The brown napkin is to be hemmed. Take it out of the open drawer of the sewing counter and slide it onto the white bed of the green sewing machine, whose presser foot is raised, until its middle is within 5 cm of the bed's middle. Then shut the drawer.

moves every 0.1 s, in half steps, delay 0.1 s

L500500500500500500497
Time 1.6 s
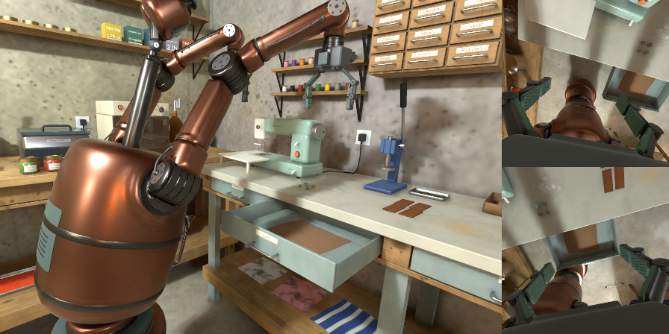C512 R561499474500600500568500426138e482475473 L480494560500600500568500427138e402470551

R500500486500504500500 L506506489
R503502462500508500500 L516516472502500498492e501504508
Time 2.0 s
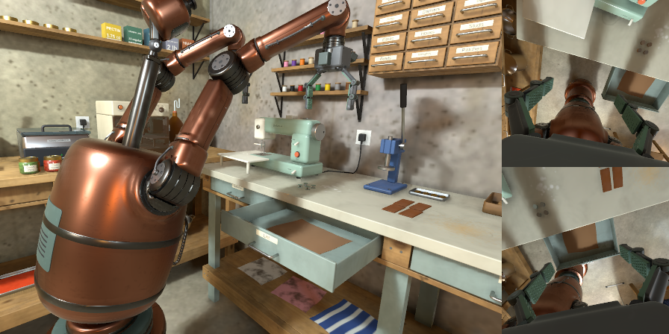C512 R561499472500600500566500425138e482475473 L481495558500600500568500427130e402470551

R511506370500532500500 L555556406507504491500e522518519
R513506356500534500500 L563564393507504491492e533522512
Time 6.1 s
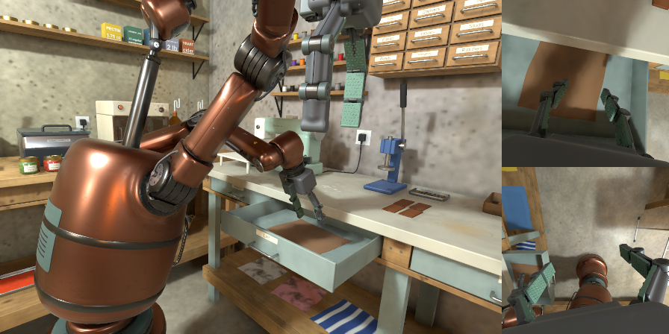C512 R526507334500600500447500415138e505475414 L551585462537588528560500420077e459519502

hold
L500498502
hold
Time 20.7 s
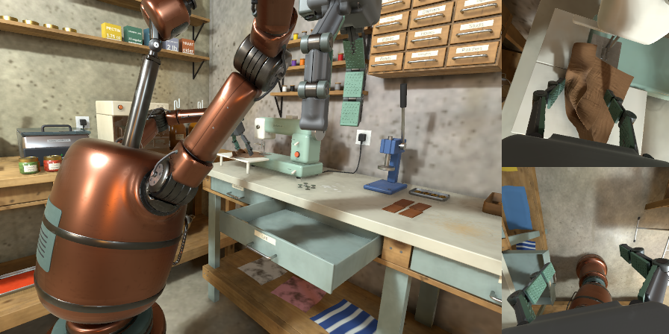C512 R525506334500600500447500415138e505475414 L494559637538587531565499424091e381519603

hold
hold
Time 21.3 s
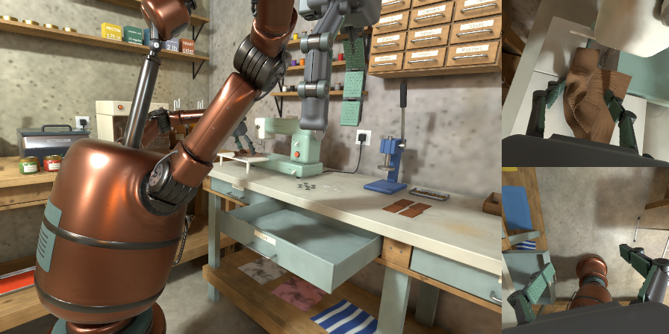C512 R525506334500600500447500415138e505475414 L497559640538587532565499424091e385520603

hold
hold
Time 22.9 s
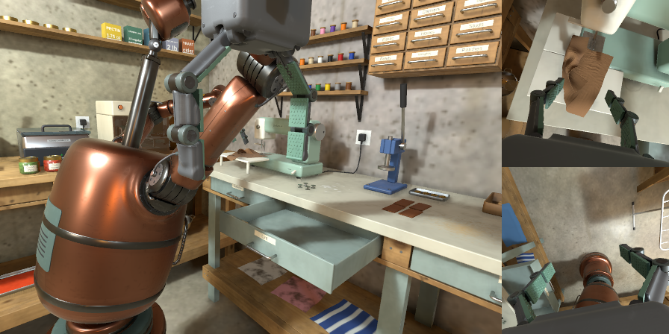C512 R499518320501600500427501432138e508479405 L485541617538587532565500424096e375511599

R379548456500532502500e505530434 L459482355491500509500
R379548458500532502500e517550421 L467490352490500511492
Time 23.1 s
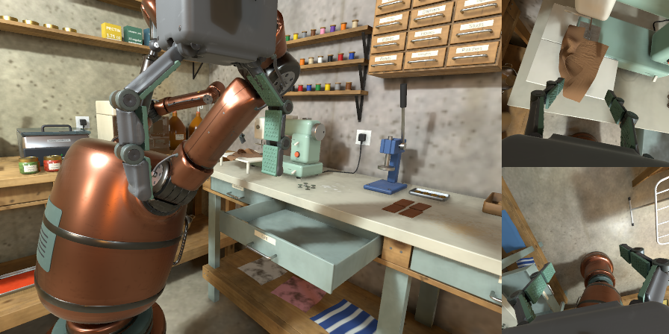C512 R490521316501600500422501438138e508481400 L481539607536588531565500424093e372509598

R384548462500530502500e524570410 L482504348490500513500
R393544468500528502500e528590397 L492514348488498513491
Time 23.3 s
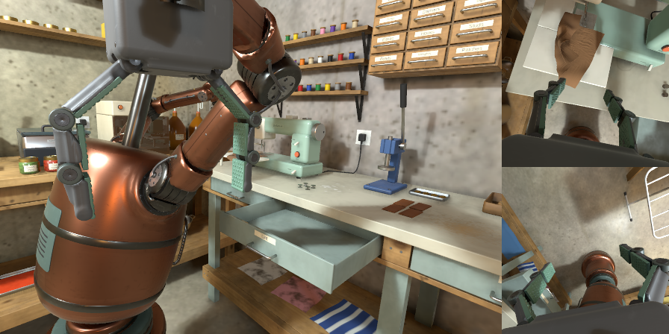C512 R480525313501600500417501445138e508483395 L478538595534589529565500424087e372506597

R411536474500522502500e524596398 L500524349486498514500
R430526481498516502500e519598406 L506528351486498514490
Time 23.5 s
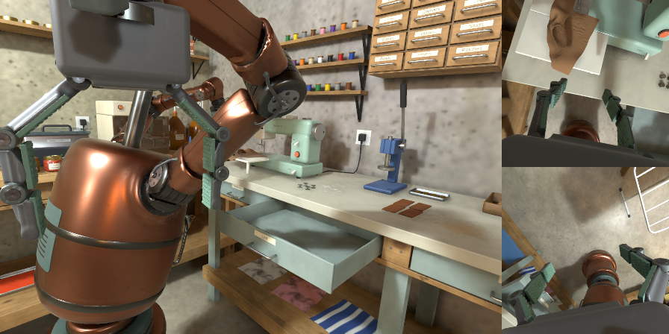C512 R472529310501600501413501452138e510489387 L478539584531591527565500424081e375503595

R457514488e513572435 L512532352486500516500
R478508495500506502500 L514536353486500516490
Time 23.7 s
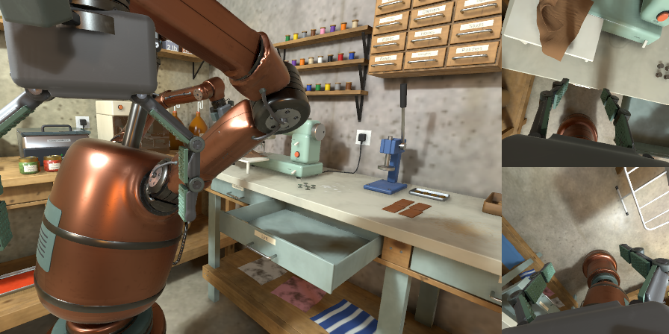C512 R466531309501600500411501455138e512497379 L478541572528593524566500425074e379501593

R492502499500502502500 L514536353486500516500
L512534352486500514489
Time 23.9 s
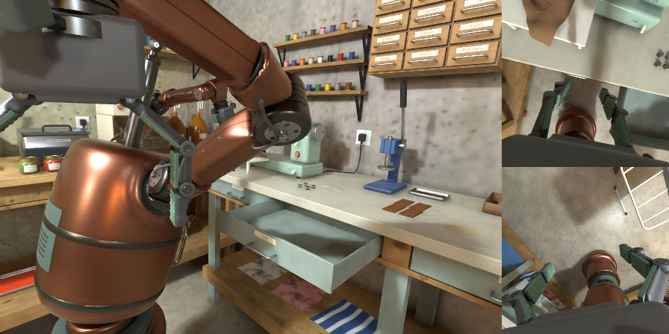C512 R465531309500600500410500456138e512501375 L479544561523595521566500425067e385498591

L514534353484500514500
L514534353484500514489e585476451
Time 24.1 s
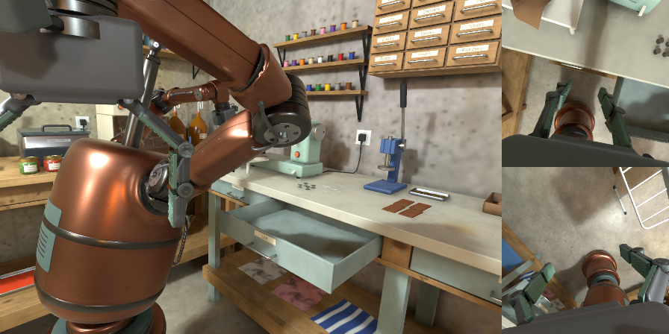C512 R465531309500600500410500457138e513502375 L480547549519597518566500425060e392496588

L514534353484500514500e586478445
L512534352486500514490e587478439
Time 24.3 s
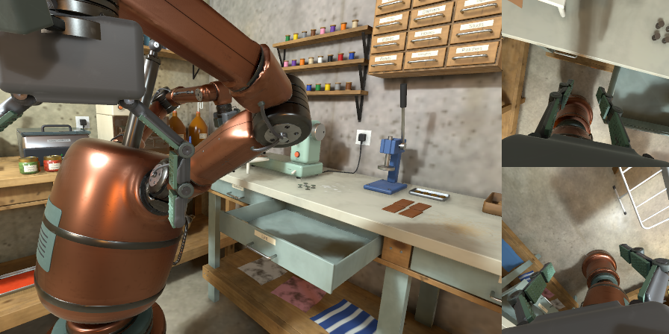C512 R465531309500600500410500457138e513502375 L481549538516598514566500425053e399495584

L511534354486500514500
L514534353486498514489
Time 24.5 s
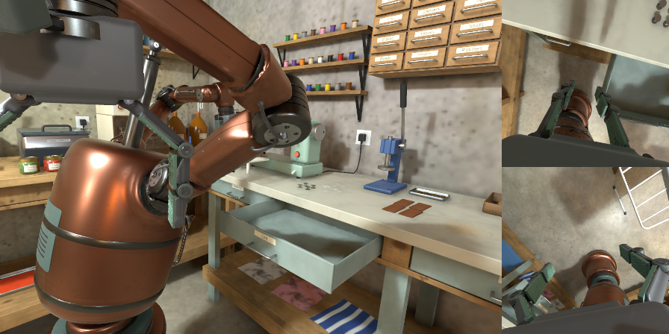C512 R465531309500600500410500457138e513502375 L482551529513599511566500425049e405493580

L511534354486498514500
L514534353486498514489
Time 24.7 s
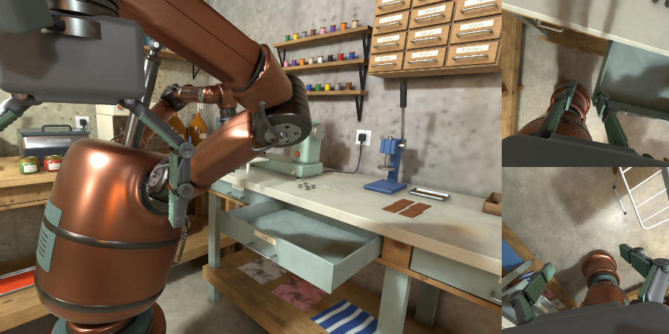C512 R465531309500600500410500457138e513502375 L483555515508599507567500425039e412492574

L512534352484500514500e585502423
L514534353484500514490e582504418
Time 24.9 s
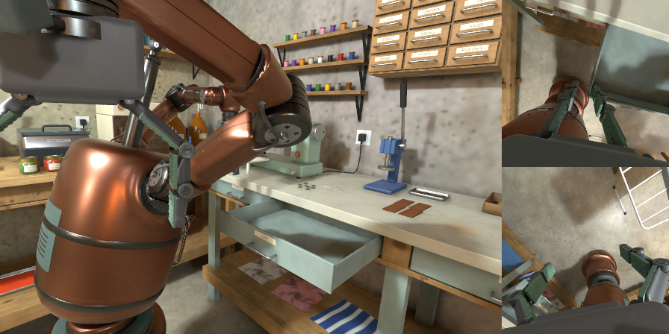C512 R465531309500600500410500457138e513502375 L484557506504600505567500426035e420491569

L511534354484500514500
L513534354486500514489
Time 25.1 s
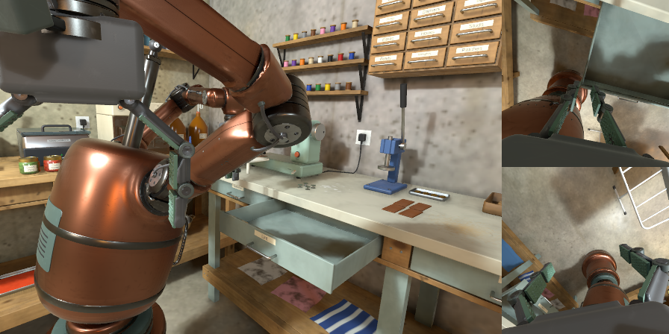C512 R465531309500600500410500457138e513502375 L485560492499600500567500426025e426491562

L513534354486500514500
L514534353486498514489
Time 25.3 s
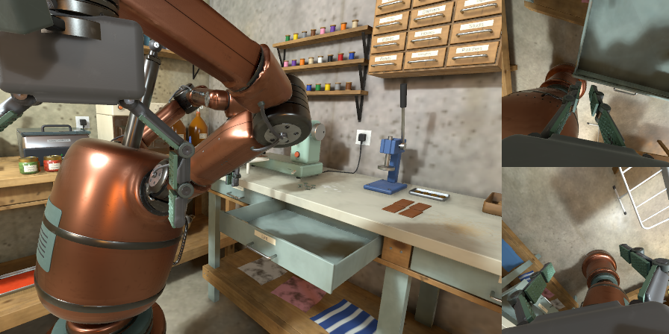C512 R465531309500600500410500457138e513502375 L486563480495600496567500426018e432492555

L512534352486498512500
L512534352486498512494e562530401
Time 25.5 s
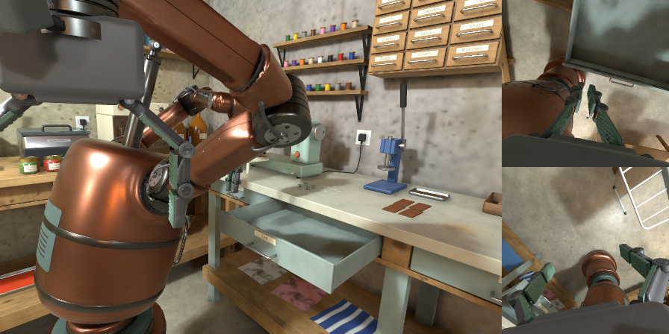C512 R465531309500600500410500457138e513502375 L487565472492600494567501426013e439494548

L513538356486500512500e560536397
L518548363486500512493e556544400
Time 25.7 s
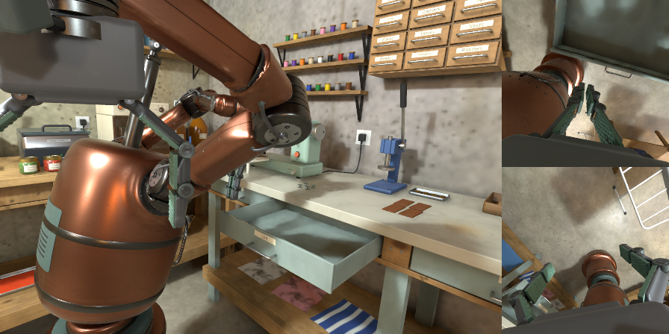C512 R465531309500600500410500457138e513502375 L488567460488599491568501426007e444497540

L528568383487500510500e554556414
L535588406489498509500
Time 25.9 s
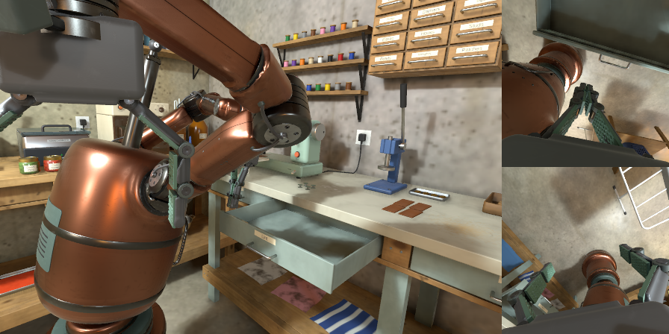C512 R465531308500600500410500457138e513502375 L489572447484598487567501426000e448500531

R500498500 L543608437
L547620466
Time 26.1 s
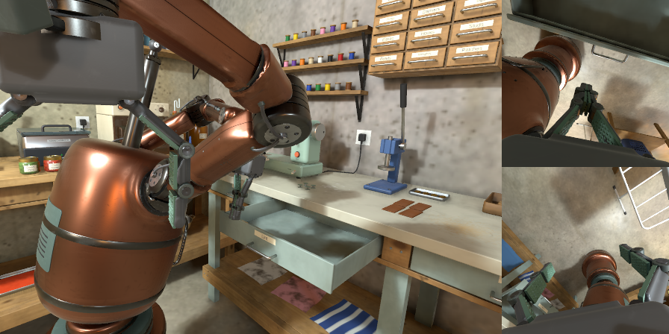C512 R465531308500600500410500457138e513502375 L492578439481597484568501426000e453504524

L550626485e538576473
L550622501e533570478
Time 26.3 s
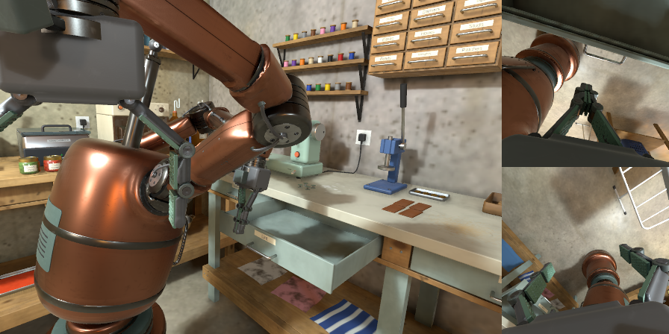C512 R465531308500600500410500457138e513502375 L496588436480597483568501427000e456511520

L556598516503500492500
L560568532508500489500
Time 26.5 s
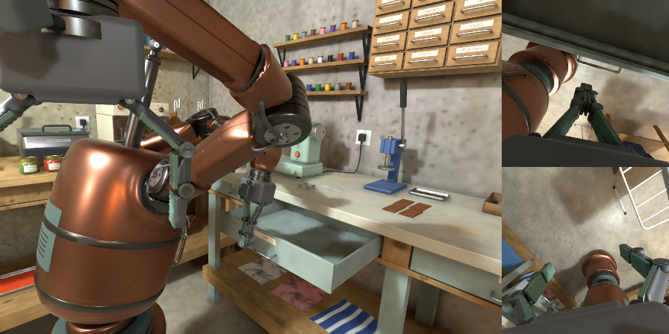C512 R465531308500600500410500457138e513502375 L499598436480597483568501427000e459517518

L566538551515500482500
L572520564519500478500
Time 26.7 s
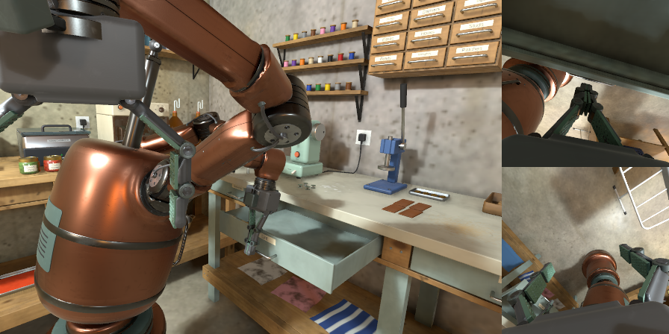C512 R465531308500600500410500457138e513502375 L504603438483597485568501427000e460520517

L584510580524500473500e493480493
L591508589528500469500
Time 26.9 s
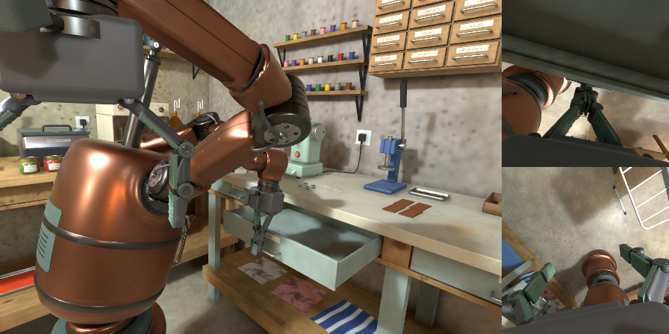C512 R465531308500600500410500457138e513502375 L510604443489599490568500427000e461520517

L596506594531500466500
L598504596533500464500
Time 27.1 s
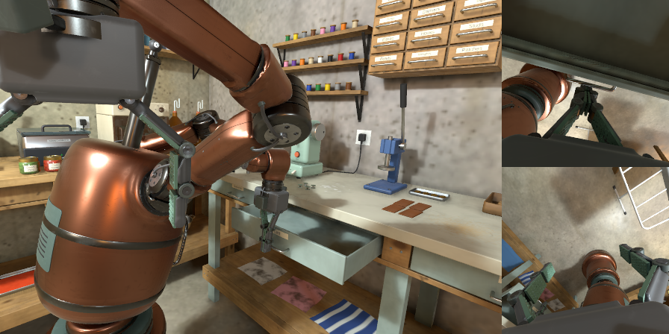C512 R465531308500600500410500457138e513502375 L517605450497600497568500427000e460519516

L600504596533500464500e494484481
L600504596533500466500e496492481
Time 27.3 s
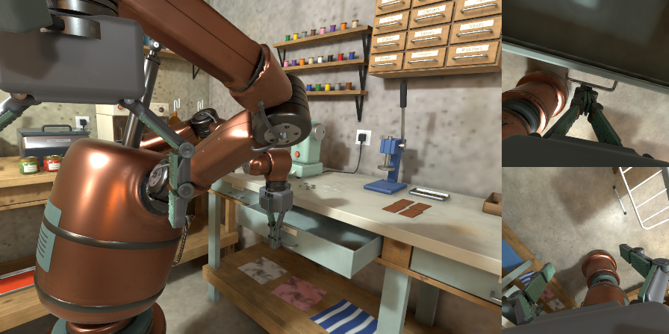C512 R465531308500600500410500457138e513502375 L525606457506600506568500427000e459518515

L600504596528500469500e500500486
L600502596524500475500e505514493
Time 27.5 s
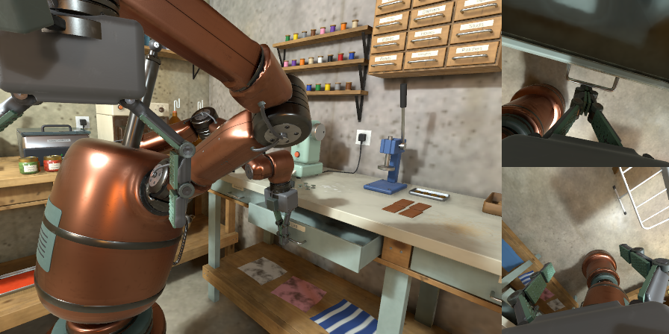C512 R465531308500600500410500457138e513502375 L533606464515598515568500427000e459517513

L600500596517500482500e510528501
L595500591e515542506
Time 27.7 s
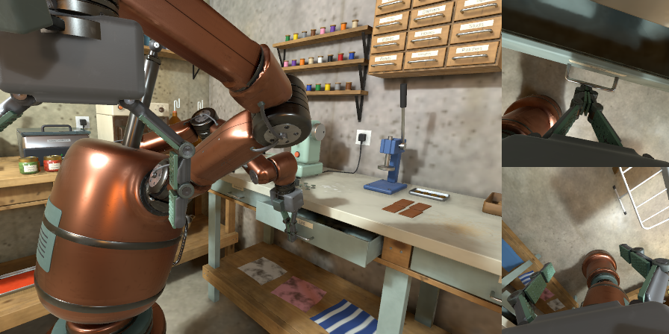C512 R465531308500600500410500457138e513502375 L541606472522595521568501427000e459517513

L582500578e515544508
L566498565e514542504
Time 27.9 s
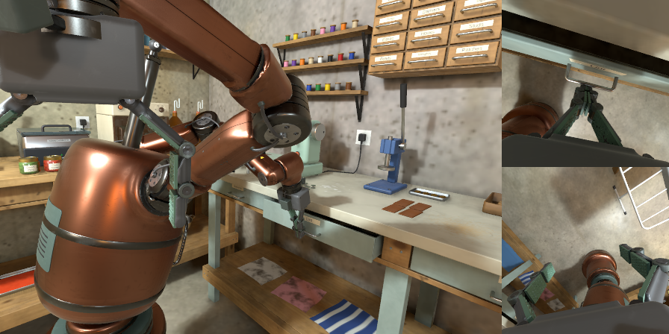C512 R465531308500600500410500457138e513502375 L548607479524594523568501427000e460520513

L550498549e508532501
L534498535
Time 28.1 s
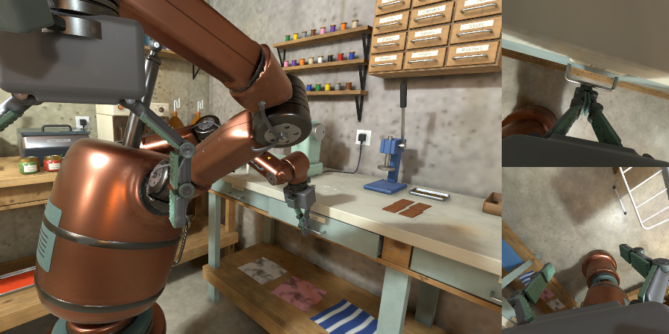C512 R465531308500600500410500457138e513502375 L554607484524594523568500427000e462524513

L521500521500500498500
hold
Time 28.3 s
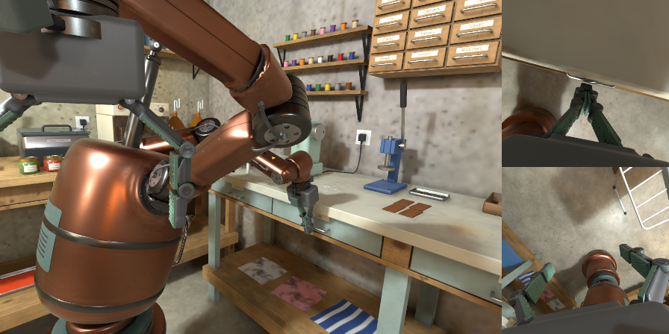C512 R465531308500600500410500457138e513502375 L556606487524594523568500427000e462526513

hold
hold
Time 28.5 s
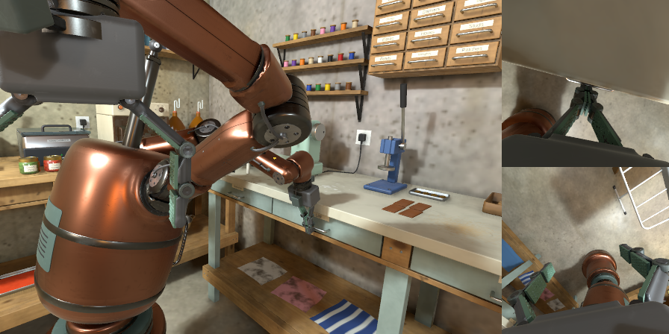C512 R465531308500600500410500457138e513502375 L557607487525594523568500427000e463527513

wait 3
R496500499e501508492
Re501510492
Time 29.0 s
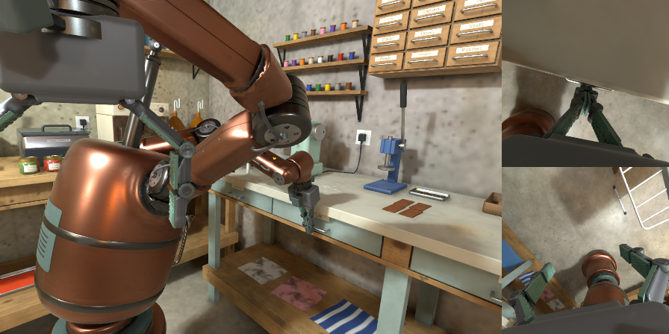C512 R465531308500600500410500457138e513502375 L557607487525594523568500427000e463527513

L500498498
hold
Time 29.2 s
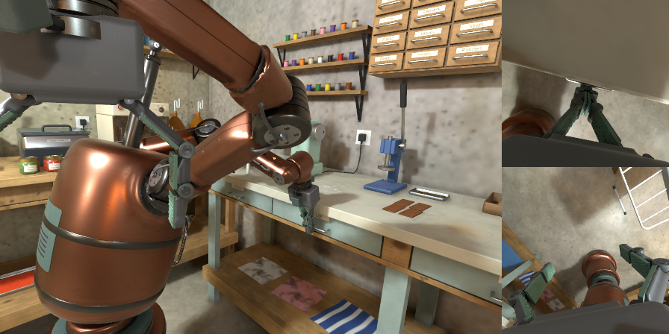C512 R465531308500600500410500457138e513503374 L557607487525594523568500427000e463527513

hold
hold
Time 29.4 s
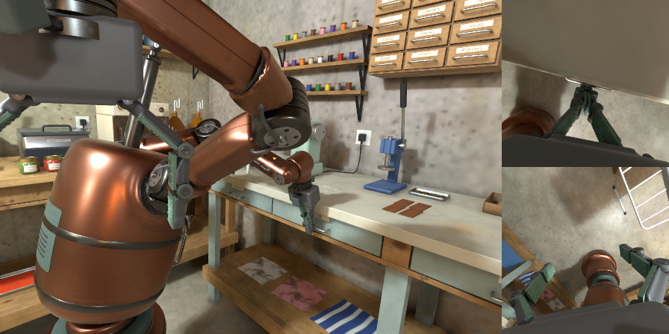C512 R465532308500600500410500457138e513504374 L558607487525594523568500427000e463527513

L484490486
L467480471500500500524
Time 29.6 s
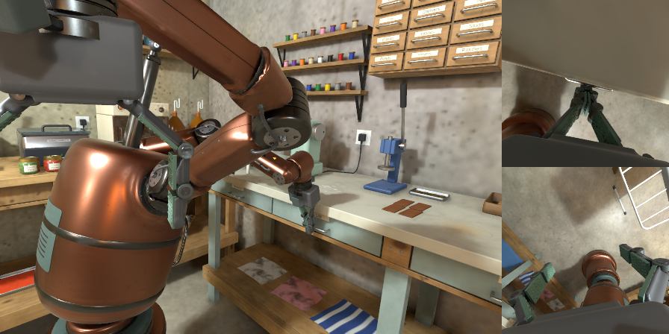C512 R465532308500600500410500457138e513504374 L558606487525594523568500427000e463528513

L448456455
L439430445500500500540
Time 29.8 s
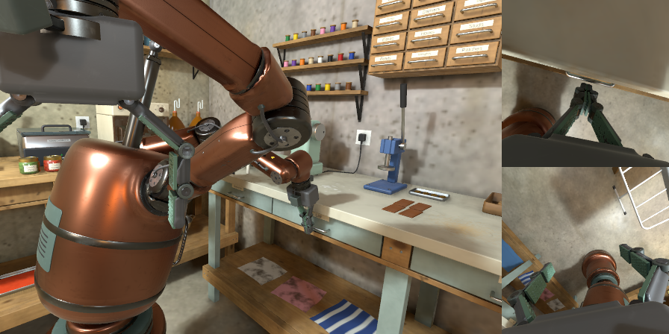C512 R465532308500600500410500457138e513504374 L555605485525594523568500427000e462526513

L439408445500500500540e469418492
L444398450500500500540
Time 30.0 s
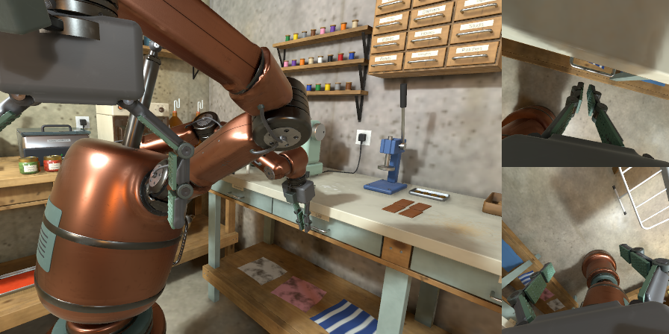C512 R465532308500600500410500457138e513504374 L550600480525594523568500427016e461521514

L457406460500500500540
L467426471500500502540
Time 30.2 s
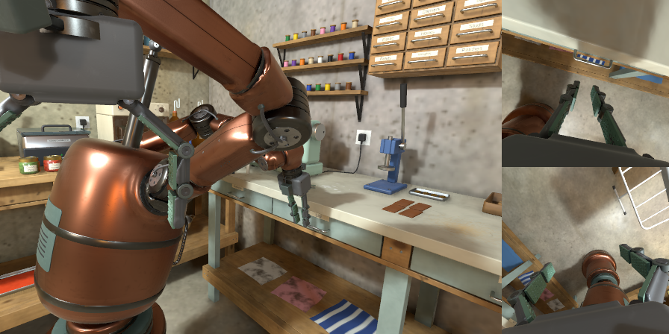C512 R465531308500600500410500457138e513504374 L546592476526594523568500427034e458514513

L480454483500500502540
L489476492500500502533
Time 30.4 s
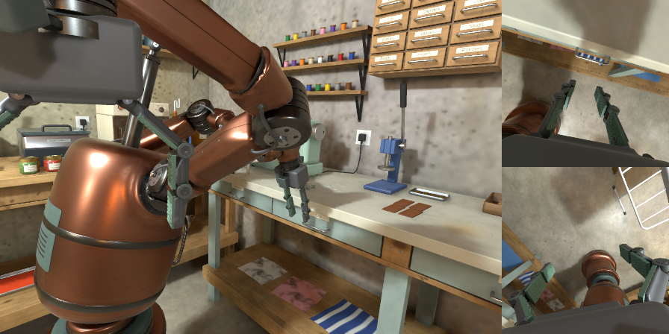C512 R465531308500600500410500457138e513504374 L543586474526594523568500427052e456510512

hold
hold
